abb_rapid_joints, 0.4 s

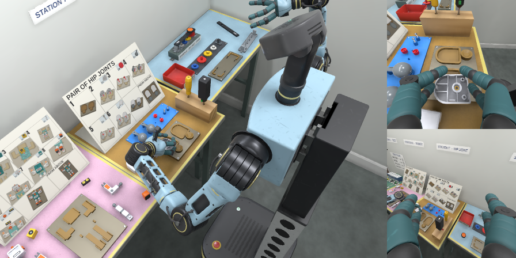R joints -3 51 75 141 -72 90 -89, 328 -329 520, 84 45 -29, 49 -87 7, 112, tips 19 -66 131, 19 66 131, -19 66 131, -19 -66 131. L joints 14 23 -22 89 78 -75 17, 457 58 68, 2 -82 -57, -100 -3 1, 18, tips 19 21 128, 19 -14 127, -19 -37 131, -19 37 131. Torso joints 752. Base. Camera -69 662 1155, 34 -52 -79, -84 -55 0
T_ROB_R: MoveAbsJ [-2.6,51.4,74.9,140.6,-71.9,90.1,-88.9], vmax, fine, tool0;
T_ROB_R: g_MoveTo 111.7;
T_ROB_R: Set_thumb [18.6,-65.9,131.2];
T_ROB_R: Set_index [18.6,65.7,131.2];
T_ROB_R: Set_middle [-18.6,65.7,131.2];
T_ROB_R: Set_ring [-18.6,-65.7,131.2];
T_ROB_L: MoveAbsJ [14.3,22.7,-22.0,89.2,78.2,-75.0,16.7], vmax, fine, tool0;
T_ROB_L: g_MoveTo 18.3;
T_ROB_L: Set_thumb [18.6,20.5,128.0];
T_ROB_L: Set_index [18.6,-13.9,126.9];
T_ROB_L: Set_middle [-18.6,-37.0,131.0];
T_ROB_L: Set_ring [-18.6,37.4,131.1];
Set_torso [751.5];
Set_base [0.0,0.0,0.0];

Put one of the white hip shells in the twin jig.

T_ROB_R: MoveAbsJ [-2.6,51.4,75.0,140.7,-71.7,90.1,-88.9], vmax, fine, tool0;
T_ROB_L: MoveAbsJ [19.3,19.0,-25.1,84.4,76.5,-75.4,16.6], vmax, fine, tool0;
T_ROB_L: g_MoveTo 18.1;
T_ROB_L: Set_thumb [18.6,20.3,128.0];
T_ROB_L: Set_middle [-18.6,-13.2,126.2];
T_ROB_L: Set_ring [-18.6,13.2,126.3];
Set_base [-0.1,0.1,0.0];
